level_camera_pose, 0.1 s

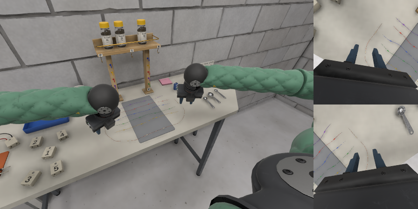R 151 436 565, 2 92 40, 100 0 -5, 41. L -219 437 387, -30 91 27, 66 0 75, 42. Camera 505, 0 63 78, 100 0 0
R538609391502592540600500495041 L445609347470591527566500575042

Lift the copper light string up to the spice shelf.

R538610391503592539600500494039 L445610347469592525564501577039
